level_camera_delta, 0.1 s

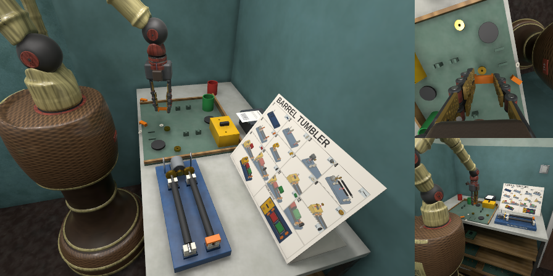R -161 458 777, 0 100 1, -100 0 -3, 36. Base. Camera 604, 3 62 78, 100 -4 0

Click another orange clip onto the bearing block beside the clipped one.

R515500443499496500490
